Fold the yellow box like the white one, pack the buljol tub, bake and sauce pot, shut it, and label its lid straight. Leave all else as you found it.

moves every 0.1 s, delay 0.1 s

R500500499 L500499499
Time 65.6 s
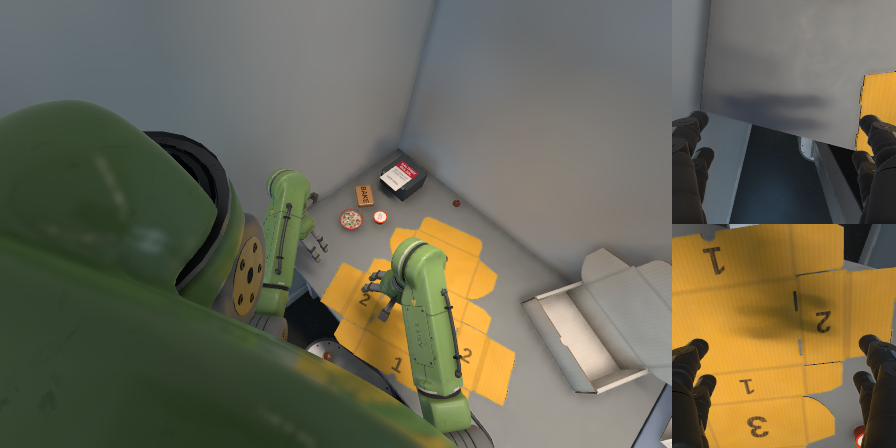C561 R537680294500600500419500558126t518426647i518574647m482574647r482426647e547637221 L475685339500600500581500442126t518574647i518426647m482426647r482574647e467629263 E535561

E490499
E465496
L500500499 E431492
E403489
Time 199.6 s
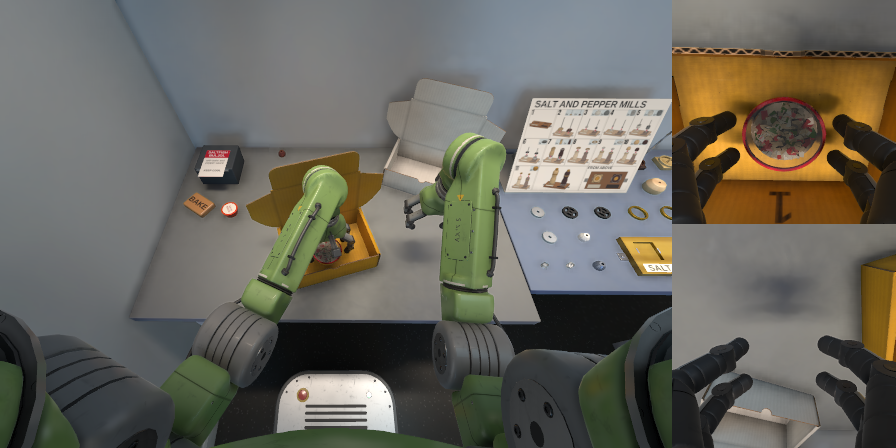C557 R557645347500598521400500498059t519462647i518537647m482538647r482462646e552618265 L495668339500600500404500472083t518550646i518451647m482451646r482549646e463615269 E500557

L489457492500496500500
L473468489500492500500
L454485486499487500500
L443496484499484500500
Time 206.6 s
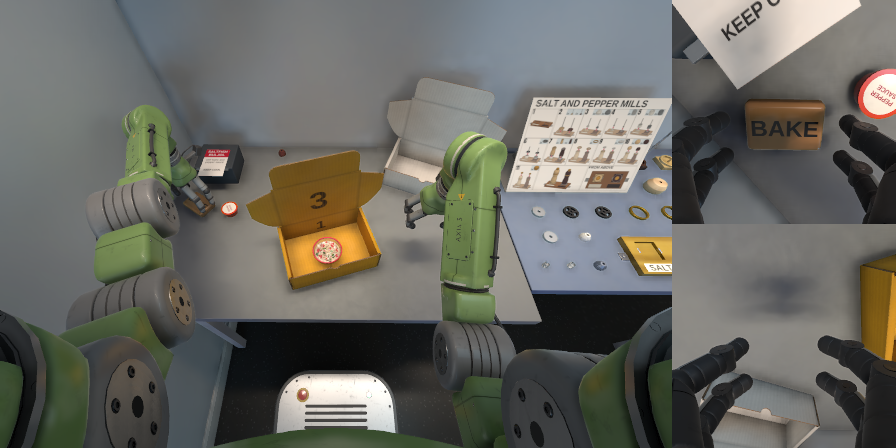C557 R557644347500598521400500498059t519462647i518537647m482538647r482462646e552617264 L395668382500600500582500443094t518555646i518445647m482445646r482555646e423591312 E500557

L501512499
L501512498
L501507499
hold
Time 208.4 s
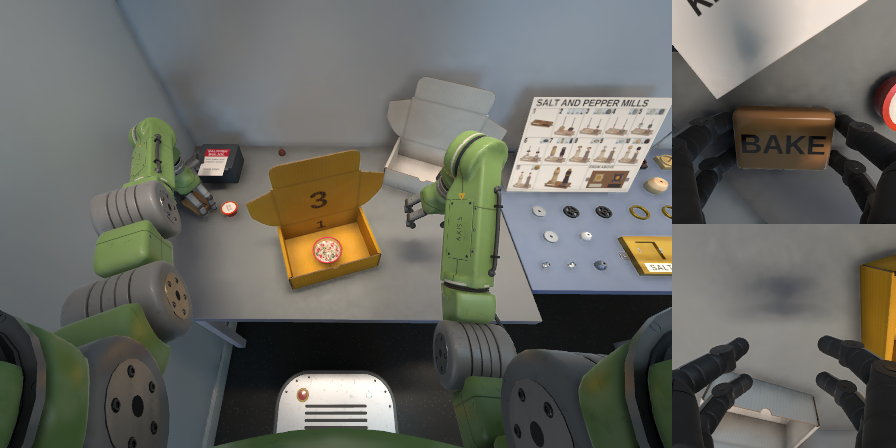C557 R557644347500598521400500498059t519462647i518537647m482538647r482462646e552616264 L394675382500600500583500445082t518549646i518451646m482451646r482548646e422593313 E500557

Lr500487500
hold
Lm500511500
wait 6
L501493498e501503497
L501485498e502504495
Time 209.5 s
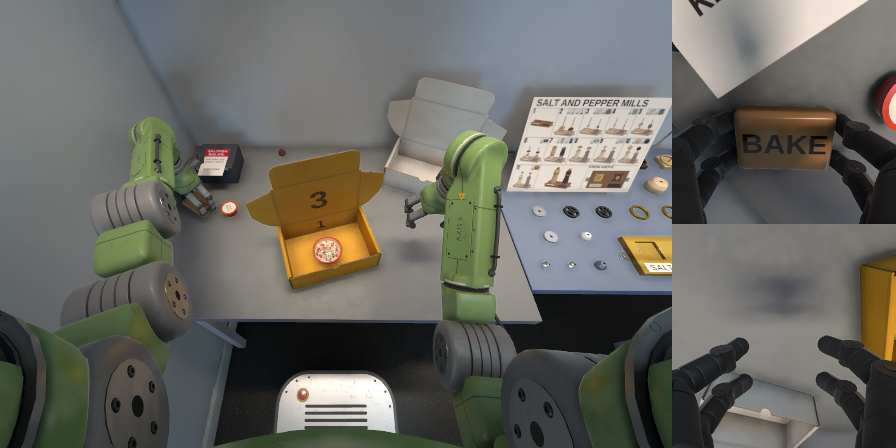C557 R557644347500598521400500498059t519462647i518537647m482538647r482462646e552616264 L394675382500600500583500445080t518549647i518453647m482452647r482548647e422593313 E500557

L501470498e502501496
L503457497
L511454490
L522460481
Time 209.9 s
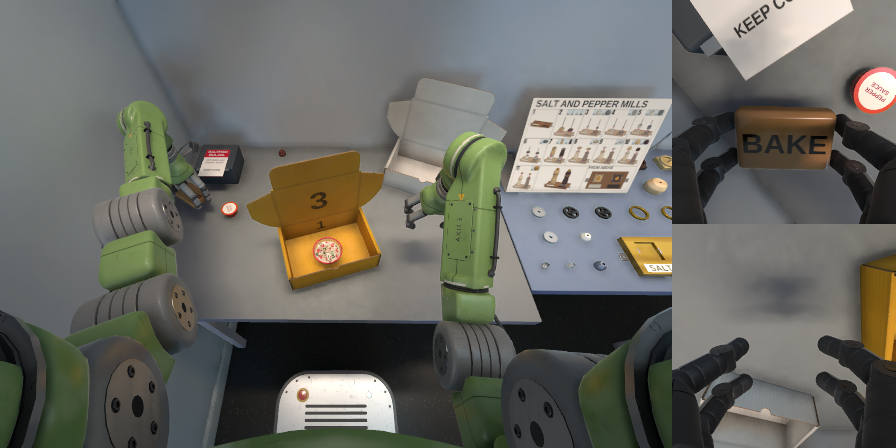C557 R557645347500598521400500498059t519462647i518537647m482538647r482462646e552617264 L395661381500600500583500445080t518549647i518453647m482452647r482548647e424594310 E500557

L534477470
L543494463
L542502463
L535502470
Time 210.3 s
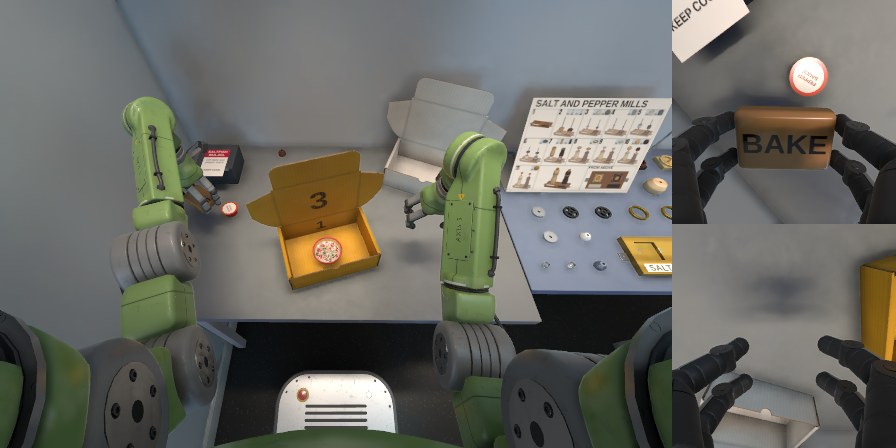C557 R557644347500598521400500498059t519462647i518537647m482538647r482462646e552617264 L409654369499600501583501445080t518549647i518453647m482452647r482548647e433598297 E500557

L520501482
hold
L501500499
hold
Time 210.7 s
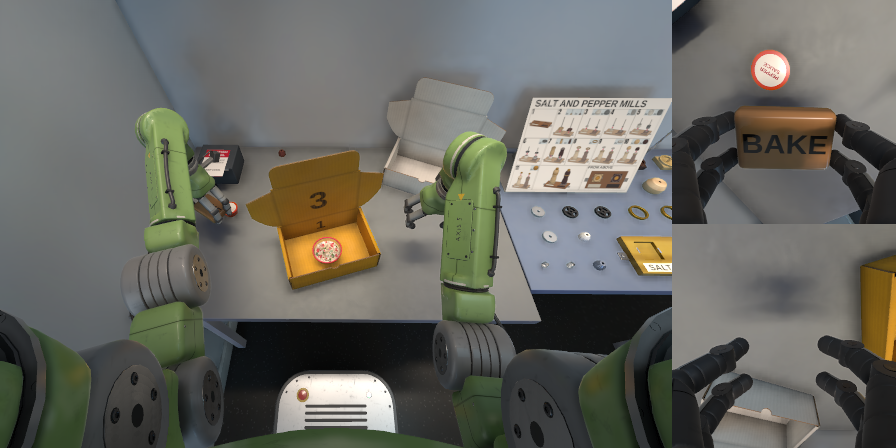C557 R557645347500598521400500498059t519462647i518537647m482538647r482462646e552617265 L416654363500600500583500445080t518549647i518453647m482452647r482548647e438602289 E500557

hold
hold
B496500500
B483500500
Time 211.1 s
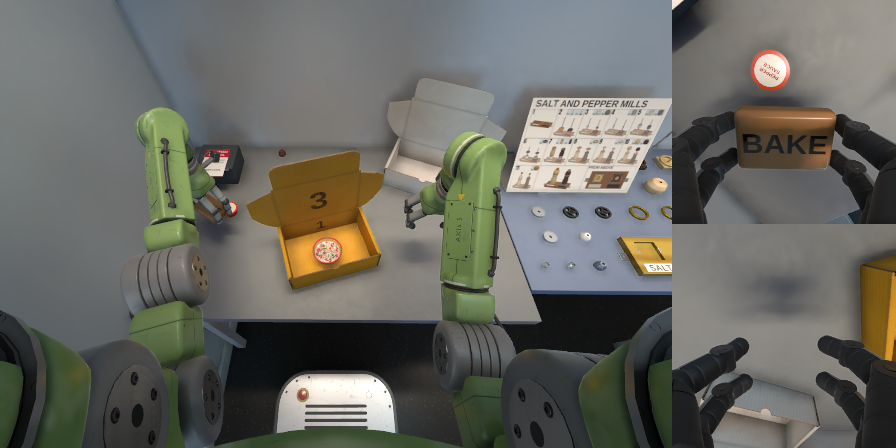C557 R557645347500598521400500498059t519462647i518537647m482538647r482462646e552617265 L416654363500600500583500445080t518549647i518453647m482452647r482548647e438601289 E500557

B468500500
B457500500
B456500499
B464500499
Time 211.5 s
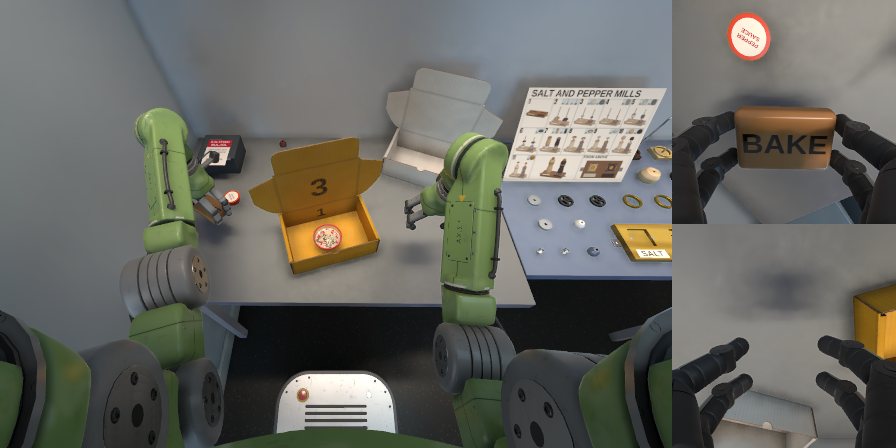C557 R557644346500598521400500498059t519462647i518537647m482538647r482462646e552617265 L416654361500600500583500445080t518549647i518453647m482452647r482548647e438601290 E500557

B480500500
hold
hold
hold
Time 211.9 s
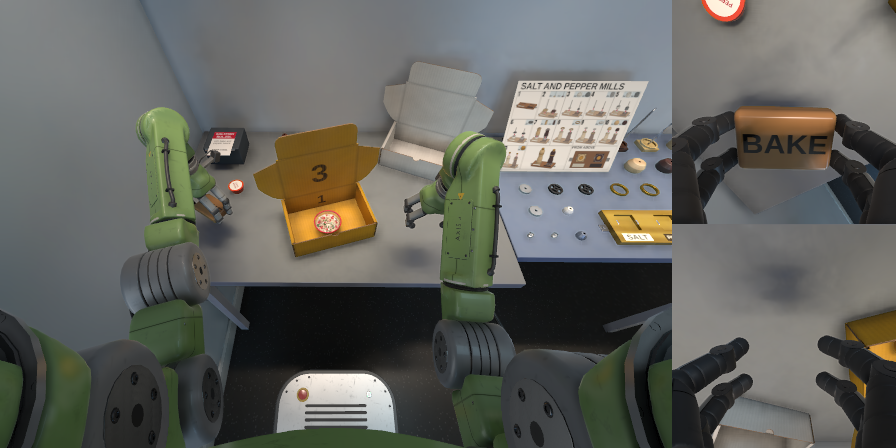C557 R557644349500598521400500498059t519462647i518537647m482538647r482462646e552617267 L416654364500600500583500445080t518549647i518453647m482452647r482548647e438601292 E500557

hold
hold
hold
hold
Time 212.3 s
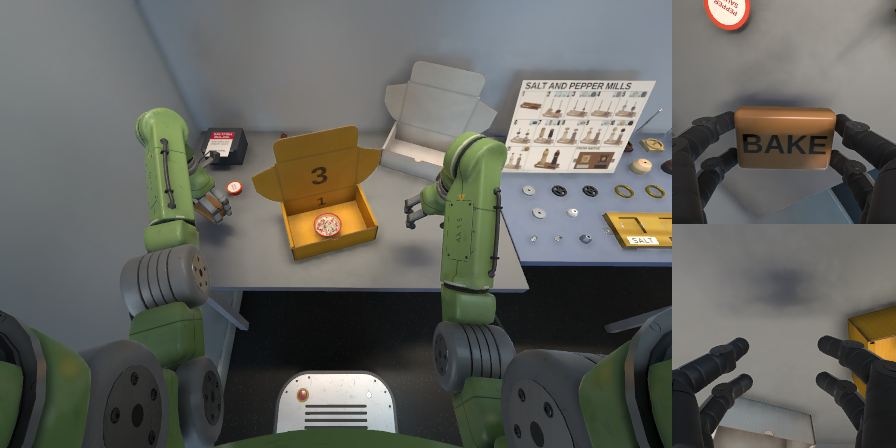C557 R557644347500598521400500498059t519462647i518537647m482538647r482462646e552617264 L416654362500600500583500445080t518549647i518453647m482452647r482548647e438601289 E500557

hold
hold
L502500499500501500500
L509497489500507500500
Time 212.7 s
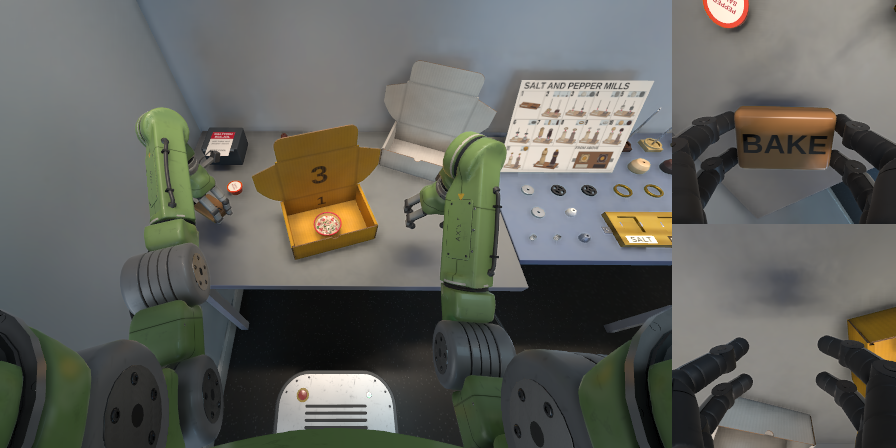C557 R557645347500598521400500498059t519462647i518537647m482538647r482462646e552617264 L416655363500600500583500445080t518549647i518453647m482452647r482548647e438601289 E500557

L517496480500513500500
L525496472500519500500
L531496468500524500500
Re500499502 L536496468500527500500e516514470
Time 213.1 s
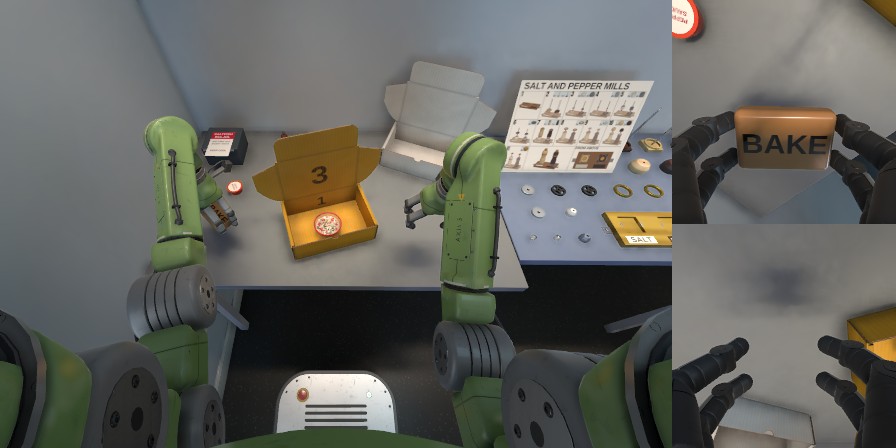C557 R557644347500598521400500498059t519462647i518537647m482538647r482462646e552617265 L424653354500600500569500428080t518549647i518453647m482452647r482548647e442604282 E500557

L538496472499527500500
L544497483499520499500
L551497494499512499500
L554499504499508500500
